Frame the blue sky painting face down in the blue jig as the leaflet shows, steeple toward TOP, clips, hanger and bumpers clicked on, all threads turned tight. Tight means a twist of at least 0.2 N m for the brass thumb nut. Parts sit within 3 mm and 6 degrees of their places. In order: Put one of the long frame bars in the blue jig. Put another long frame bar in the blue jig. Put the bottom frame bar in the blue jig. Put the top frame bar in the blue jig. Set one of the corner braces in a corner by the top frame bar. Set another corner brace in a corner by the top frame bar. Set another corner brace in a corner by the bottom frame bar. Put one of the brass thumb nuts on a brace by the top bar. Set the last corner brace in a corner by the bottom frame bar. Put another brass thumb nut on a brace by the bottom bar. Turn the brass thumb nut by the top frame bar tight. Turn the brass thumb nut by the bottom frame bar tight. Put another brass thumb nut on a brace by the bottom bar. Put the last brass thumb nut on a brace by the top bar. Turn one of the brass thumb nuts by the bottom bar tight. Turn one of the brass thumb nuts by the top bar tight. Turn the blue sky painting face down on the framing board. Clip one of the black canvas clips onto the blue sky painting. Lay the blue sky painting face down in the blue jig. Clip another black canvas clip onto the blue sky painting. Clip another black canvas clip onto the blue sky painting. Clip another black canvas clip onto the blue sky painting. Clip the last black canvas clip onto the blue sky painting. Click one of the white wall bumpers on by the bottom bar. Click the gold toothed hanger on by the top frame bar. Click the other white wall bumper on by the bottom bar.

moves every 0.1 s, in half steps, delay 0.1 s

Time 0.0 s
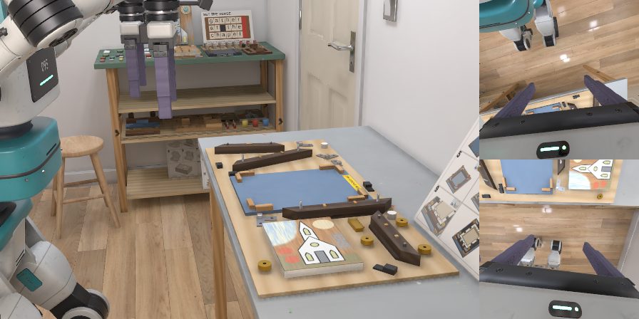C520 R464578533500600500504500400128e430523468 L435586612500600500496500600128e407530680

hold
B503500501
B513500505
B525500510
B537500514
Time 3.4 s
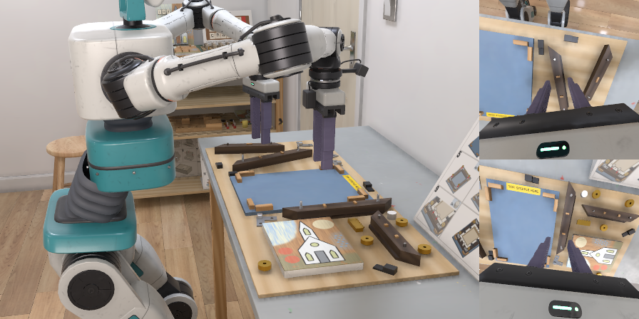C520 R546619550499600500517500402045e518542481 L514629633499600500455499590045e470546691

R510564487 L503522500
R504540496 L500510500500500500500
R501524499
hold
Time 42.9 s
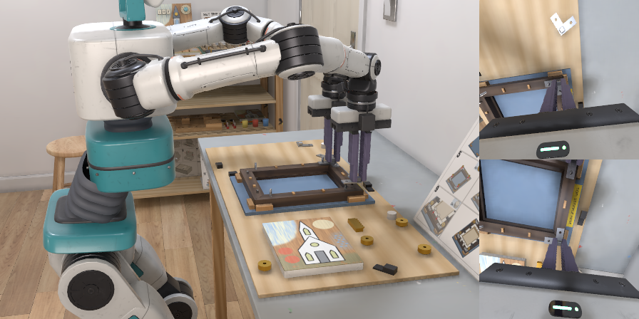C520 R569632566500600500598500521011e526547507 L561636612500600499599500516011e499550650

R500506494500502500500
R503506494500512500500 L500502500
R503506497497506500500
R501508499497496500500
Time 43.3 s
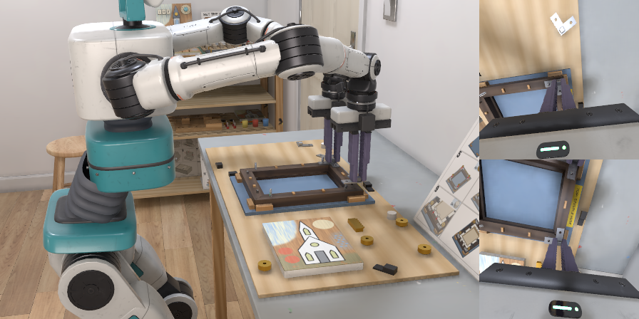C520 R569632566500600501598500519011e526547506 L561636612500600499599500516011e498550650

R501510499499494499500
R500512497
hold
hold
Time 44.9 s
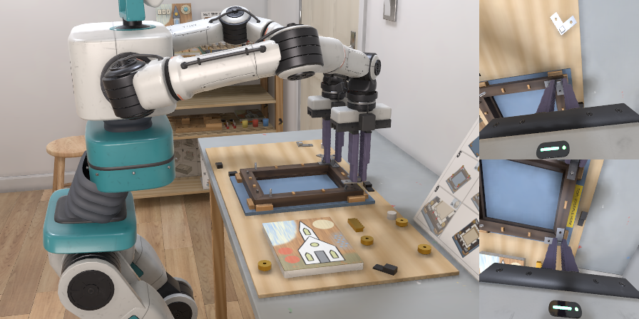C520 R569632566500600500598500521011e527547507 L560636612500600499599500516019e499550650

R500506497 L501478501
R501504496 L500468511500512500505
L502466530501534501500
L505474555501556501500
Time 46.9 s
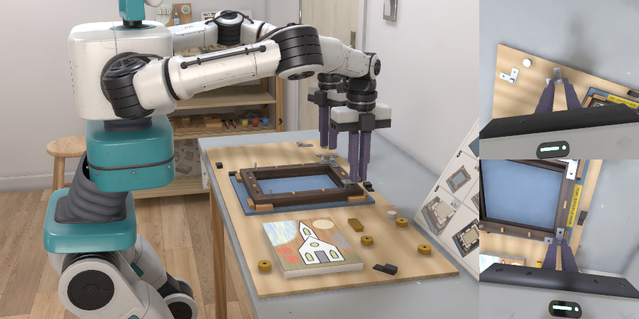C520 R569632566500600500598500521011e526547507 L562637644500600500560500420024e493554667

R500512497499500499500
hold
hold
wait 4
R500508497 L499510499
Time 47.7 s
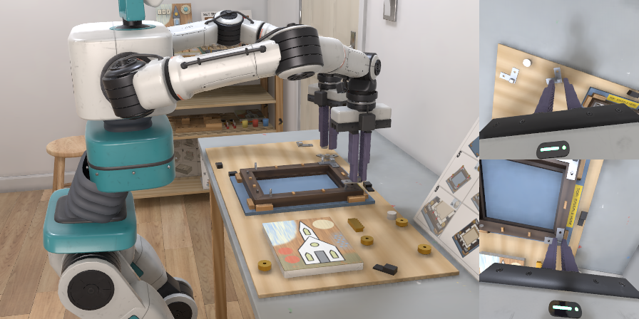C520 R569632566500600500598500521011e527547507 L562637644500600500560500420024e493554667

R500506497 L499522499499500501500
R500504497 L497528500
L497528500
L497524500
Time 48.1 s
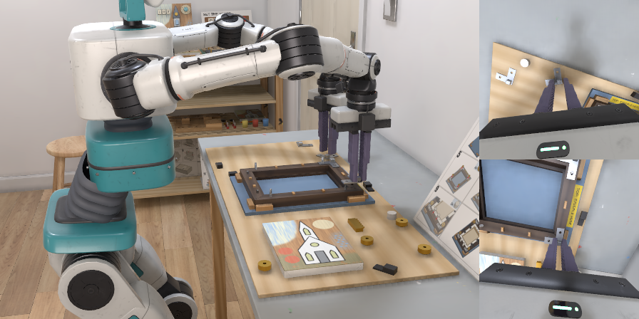C520 R569632566500600500598500521011e526547507 L562642644500600500560500420024e493556667

R503504497500498500500 L500516500
R501504499500494500500 L501508499
R501504499499494499500
R500504497499504499500 L500502500
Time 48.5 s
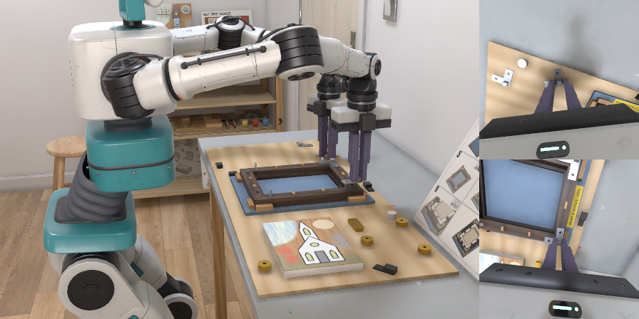C520 R569632567500600500597500523011e527547507 L562644644500600500560500420024e493558667

R497504497499512499500
R497504497500506500500
R497504497500496500500
R499504496500490500500
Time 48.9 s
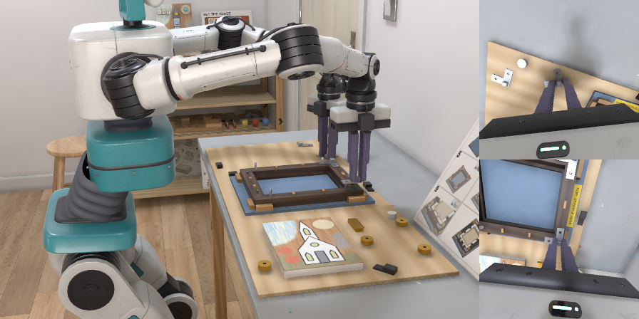C520 R568632566500600500598500520011e526546506 L562645644500600500560500420024e493558667

R500504494
R501506496499502501500
R503506494497510500500
R503506497499506499500
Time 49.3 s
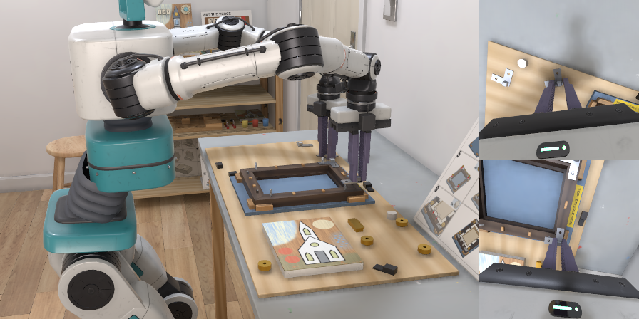C520 R568632566500600500598500521011e526547506 L562645644500600500560500420024e493558667

R504506499499496499500
R501508499
R501510499
R501510496 L500500500500500500476
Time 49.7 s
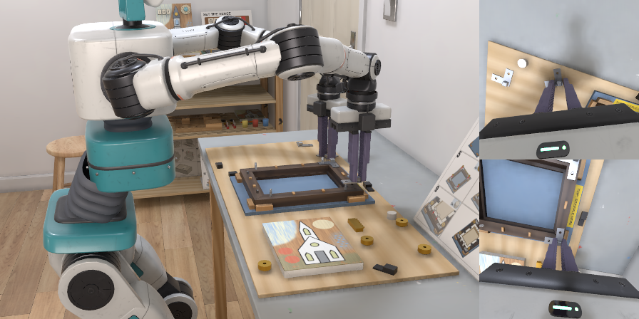C520 R568632567500600500598500521011e527547507 L562645644500600500560500420024e493558667

R501510496
hold
hold
hold
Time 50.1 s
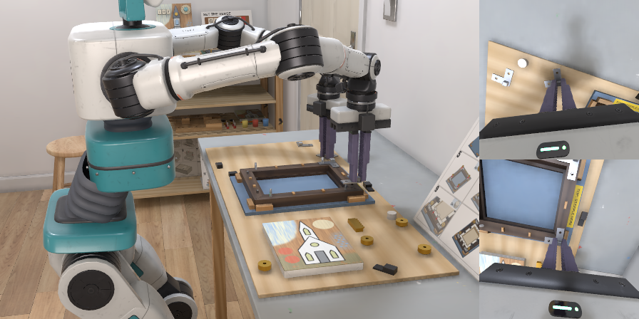C520 R568632566500600500598500521011e527547507 L562644644500600500560500420011e493558667

hold
R501508496 L501482499
R501504496 L501460499
L497436494
R503504494 L491422483
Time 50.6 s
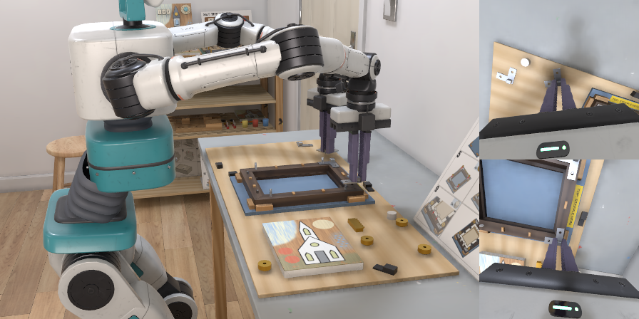C520 R568632566500600500598500521011e527547507 L562639643500600500560500420011e493555667

R504504496 L477438458501506501500
L459468430500512503500
R504504499499496499500 L446490412499516501500
R504504499500494497500 L438498406499516501500
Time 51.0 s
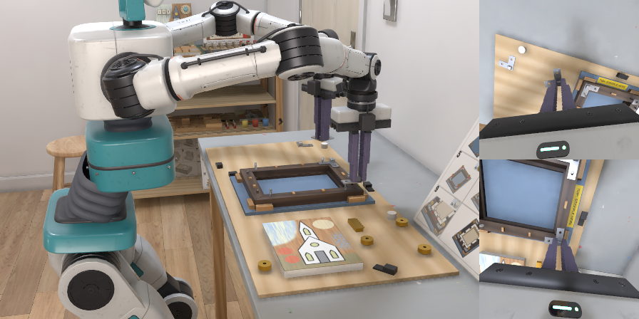C520 R568632566500600500598500522011e527547507 L555628632500600500555500416011e491547668

R501504499500502497500 L435500409500516500500e500476489
R500504497499512499500 L434502413499516501500e501476484
R499504496500506500500 L432500418499518501500e503480483
R499504496500496500500 L432500420499518501500
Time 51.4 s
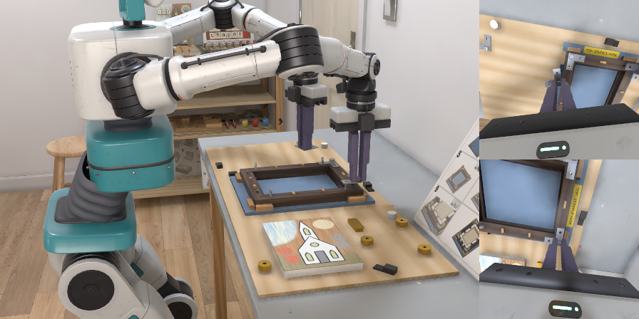C520 R568632566500600500598500519011e527547507 L540628613500600500544500410011e490542666

R500504494500492500500 L432500420499516501500
R500504494499492499500 L432500420499516501500
R503506494499502499500 L435500415500516500500
R503506494497510500500 L435500406500516500500
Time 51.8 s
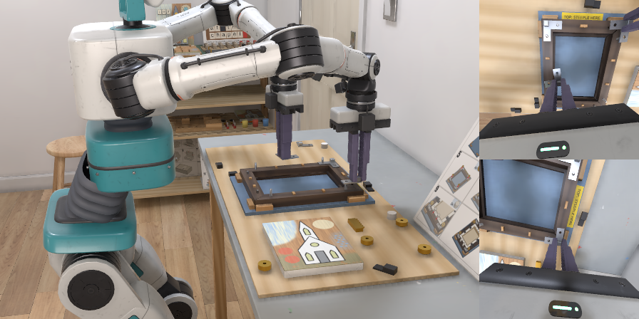C520 R568632566501600501597499523011e526547506 L525627595500600500532500405011e492539660

R504506496499506501500 L439502396500516503500
R504506499499496499500 L445502388499516501500
R504508499 L456504385499514501500
R503510497 L471508392499510501500
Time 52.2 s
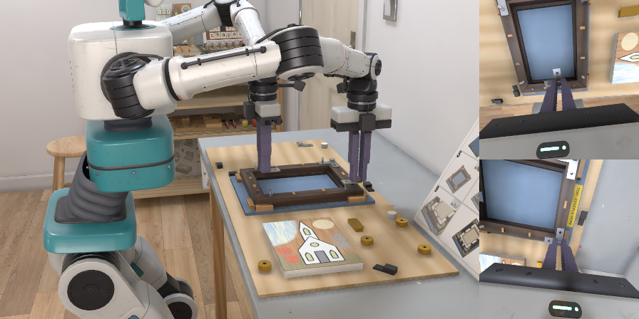C520 R568632566500600500598500521011e527547507 L512628572500600501520501402011e497538644

R501512496 L489512420
L502512449499502499500
L505508477
hold
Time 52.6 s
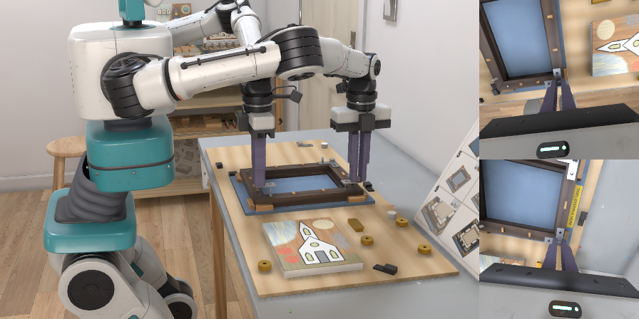C520 R568632566500600500598500521011e527547507 L510630556500600501517501401011e499541628

L503500500
hold
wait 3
R503508494 L501502501
R503506494 L500504503500498500500
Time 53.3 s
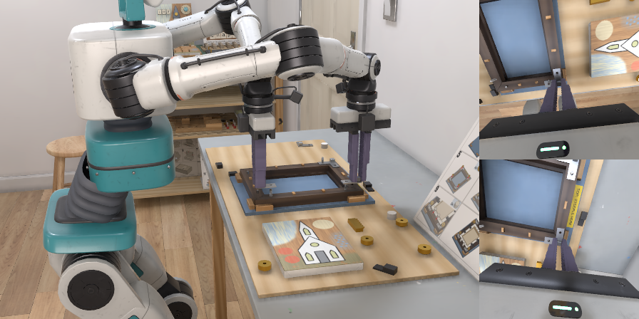C520 R568632566500600500598500521011e527547507 L510630556500600500517500401011e499541627

R504504496499498499500 L500506503
L501508501
R507504496499498499500 L501510499
L501512499
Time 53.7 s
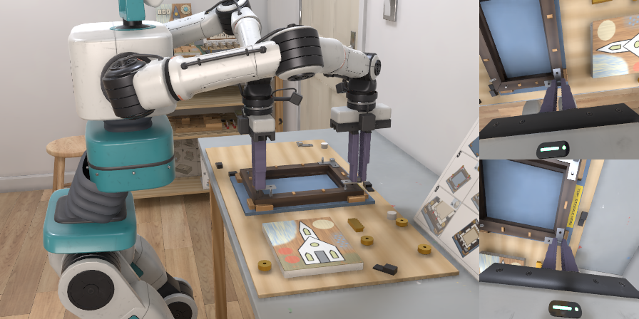C520 R568632566500600500598500522011e527547507 L510631557500600500518500402011e499541627

R506504497500494497500 L500514500
R504504499500492497500 L501514501
R503504497499502499500 L501514501
R501506496499512499500 L500514500
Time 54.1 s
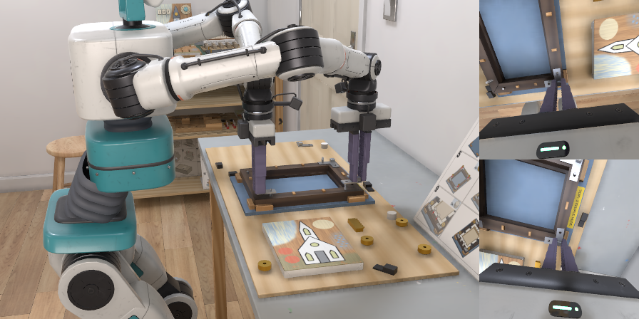C520 R568632567500600500597500525011e527547507 L510634557500600500518500402011e499542627

R501504496499508499500 L501512499
R500504494500496497500 L501510499
R501504493499490499500 L500506500
R501506493499492499500
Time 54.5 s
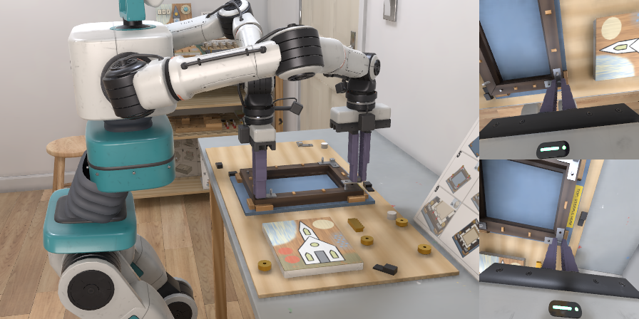C520 R568632567501600501597499523011e526547506 L510636557500600500518500402011e499544627

R503506491497502500500
R506506491497510500500
R506506494
R506506497499496499500
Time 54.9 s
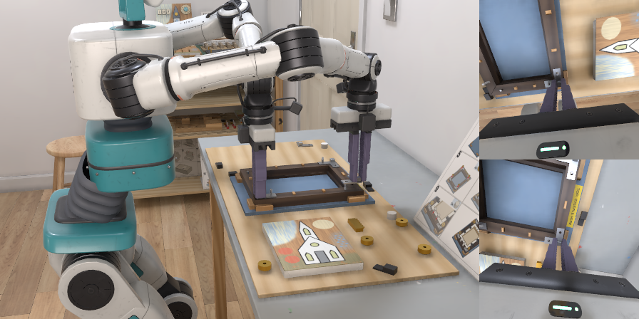C520 R569632566499600501598500520011e527547506 L510636557500600500518500402011e499544627

R504508496
R503510494
R503512494
hold
hold
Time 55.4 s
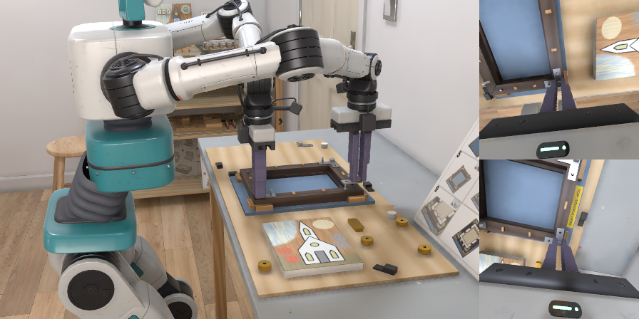C520 R568632567499600501597501522011e527547507 L510636557500600500518500402011e499544627

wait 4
R503502494
R503494494
R501492496
R497494500499502499500
hold
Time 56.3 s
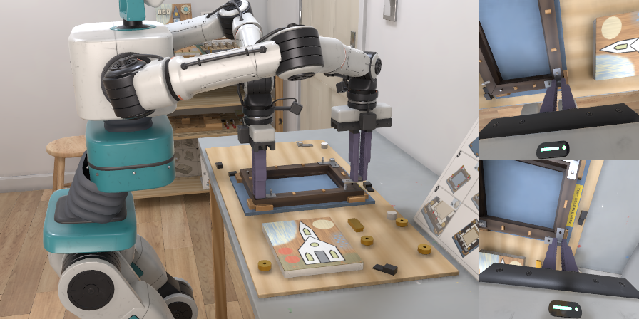C520 R569631566500600500597500522011e526547506 L510636557500600500517500402011e499544627

hold
hold
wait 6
R500502500501500501500
R500502503
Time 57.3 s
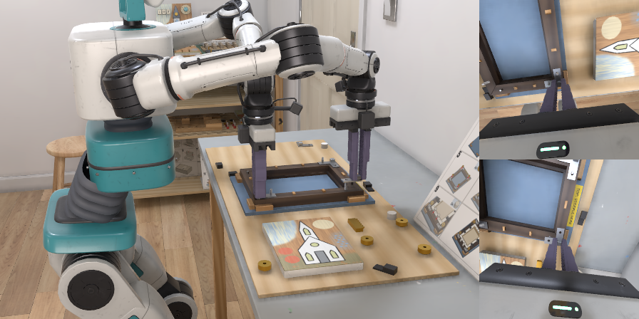C520 R568631566501600500598499521011e526546506 L510636557500600500518500402011e499544627

R500502503
R499502501
R500506500
R500508500499502501500
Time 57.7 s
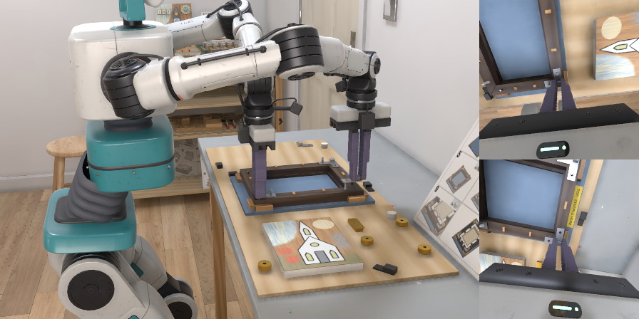C520 R568631566500600500598500521011e526547506 L510636557500600500518500402011e499544627

R500508500
R500510500500500500500
R500508500
R500508500
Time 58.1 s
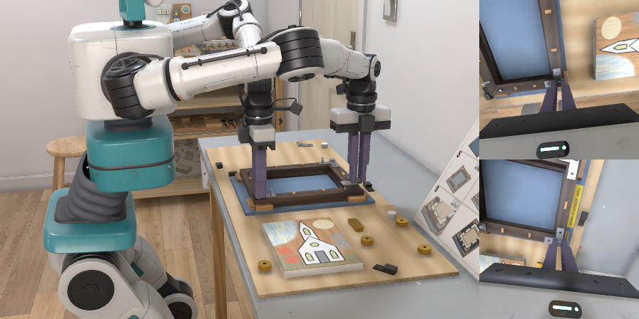C520 R568633567499600500598501521011e527548507 L510636557500600500518500402011e499544627

R500510500
R501512501
R501512501
R500512500
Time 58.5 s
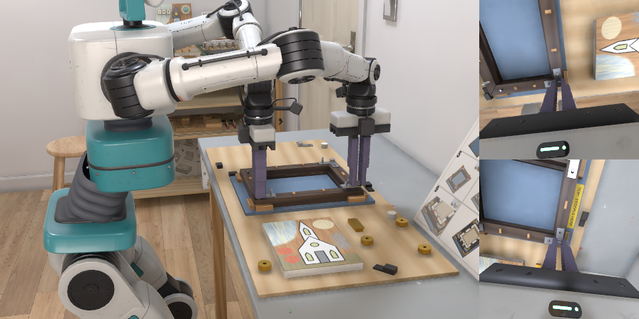C520 R568635567500600500598500521011e527549507 L510636557500600500518500402011e499544627

R500508500
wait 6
R500504500500500500510 L500502500500500500510
R500504500500500500508 L500502500500500500508
hold
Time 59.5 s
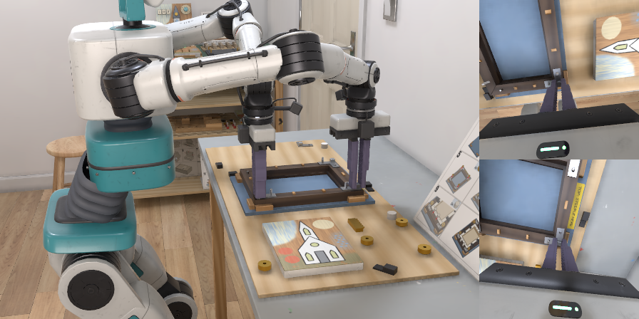C520 R568637567500600500598500521011e527549507 L510636557500600500518500402011e499544627

hold
hold
hold
R500492500 L500490500
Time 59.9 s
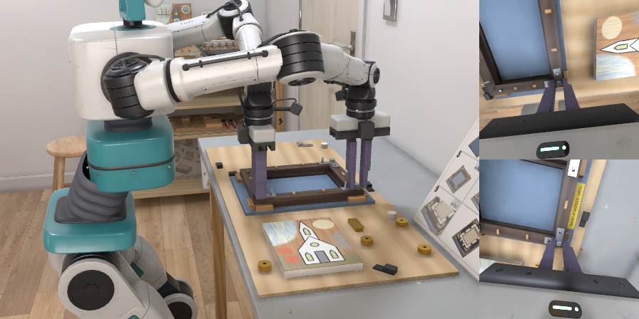C520 R568637567500600500598500521019e527549507 L510637557500600500518500402019e499544627

R500476500 L500472500
R507464487500494500519 L507462521500500500505
R516462466500482500500 L518466556500502500500
R530472443500470500500 L528476586
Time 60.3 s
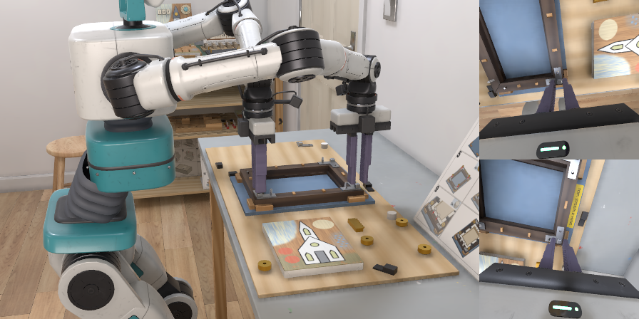C520 R569632566500600500597500523019e527547506 L511632558500600500518500402019e499541629

R543486422500460500500 L533490607500504500500
R548498407500454500500 L536498618501504501500
R551502404500452500500 L536502621501504501500
R547506412500454500500e495510470 L536502621e469500592
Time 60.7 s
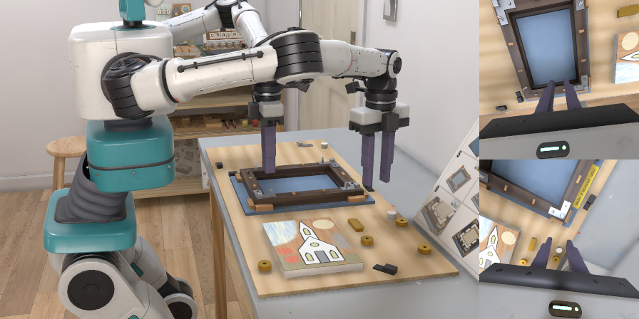C520 R577629549500600500587500549038e525548497 L518629580500600500515500401024e496539649

R540514424500458500500 L536500621501502501500e463500587
R527524446500470500500 L536500621501504501500e462506580
R512534473 L536500621e460510573
R504532493499496499500 L537500620501502499500e459510566
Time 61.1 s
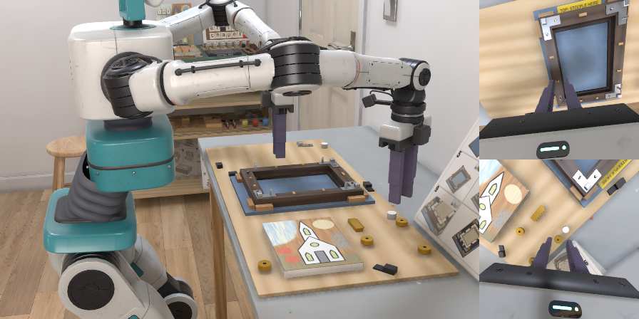C520 R586632533499600501569500572038e524551492 L525629607499600500513500401024e488540669

R500526500 L537500620501504499500e458510557
R501514501 L537500620
L537500620501504501500
L536500621
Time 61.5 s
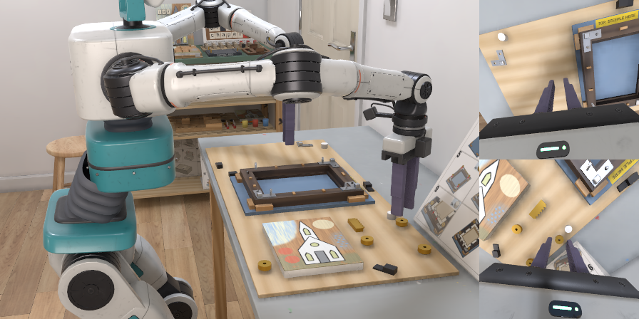C520 R586637532500600500568500573038e525554492 L534629633500600499510500401024e479543682

L536502621501504499500
L537502620
L537504617501504499500
L530516593
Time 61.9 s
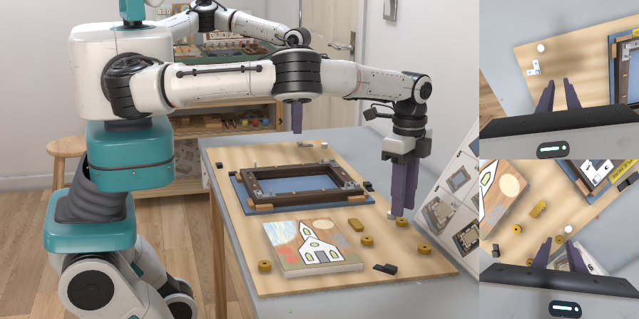C520 R586637532500600500568500573038e525554492 L542629660499600499508500400024e474547689

L516532555
L507538524
L503532506
L501520499
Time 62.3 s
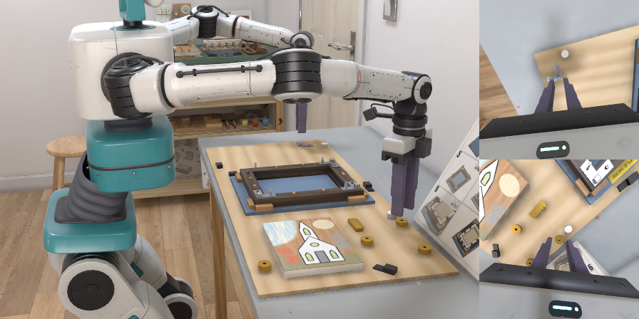C520 R586637532500600500568500573038e525554492 L546635674499600499506500400024e474552690

hold
L500502500
hold
hold
hold
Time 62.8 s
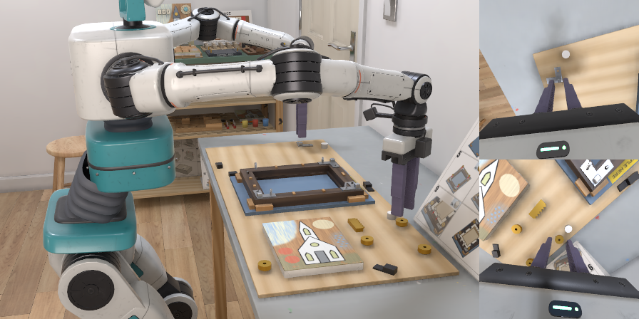C520 R586637532500600500568500573038e525554492 L546637674500600500506500400024e474553690

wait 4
L499498499
hold
hold
hold
R500516500 L500510500e503496497
R500530500 L497520500500502500500
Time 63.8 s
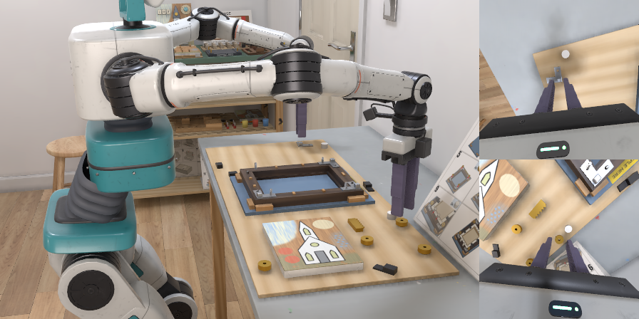C520 R586637532500600500568500573038e525554492 L546637674500600500506500400024e474553690

R501532501 L499528499
R501522501 L499530499
R500512500 L500522500
R500504500500502500500 L499514501
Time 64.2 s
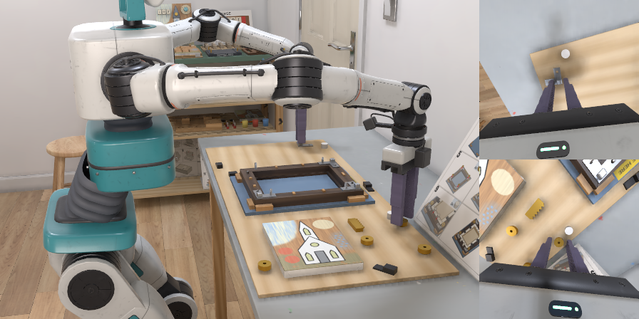C520 R586643532500600500568500573038e525557493 L545642674500600500506500400024e475554689

R500500500 L500508500
hold
L500500500
R500498500500500500462 L500500500500500500476
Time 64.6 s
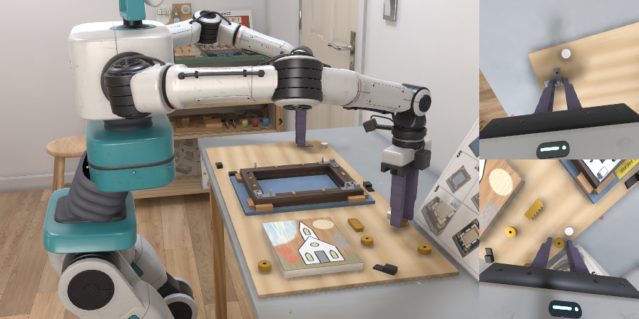C520 R586644532500600500568500573038e525557493 L545644674500600500506500400024e475555689

hold
R500500500
hold
hold
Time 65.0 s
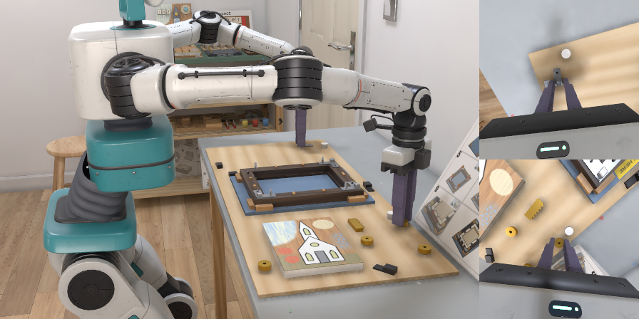C520 R586643532500600500568500573023e525557493 L545645674500600500506500400016e475556689

hold
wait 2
L500482500
L500460500
L499436496
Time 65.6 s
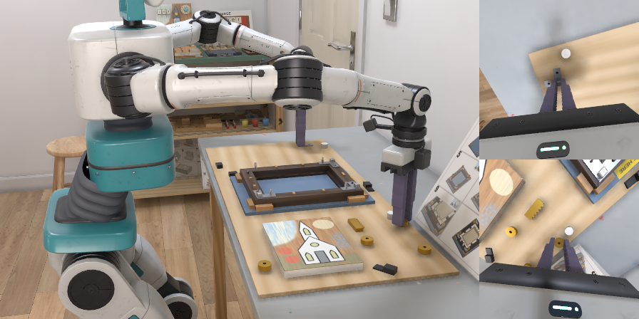C520 R586643532500600500568500573023e525557493 L545643674500600500506500400011e475555689

L491424486500504500500
L477440461500522503500
L461466434500540503500
L449486414500552500500
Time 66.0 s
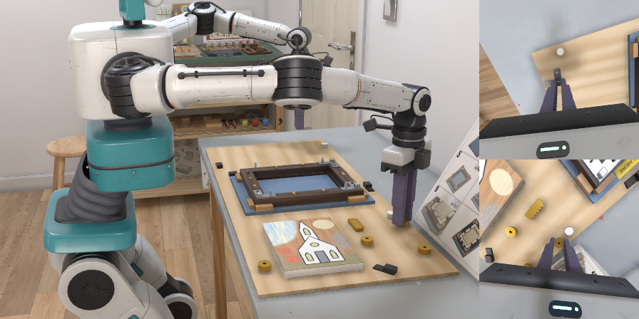C520 R586643532500600500568500573023e525557493 L543629670500600500499500400011e472549691

L442496402500560500500
L439502396499560501500e503486494
L439500396499560501500
L438500395499560501500
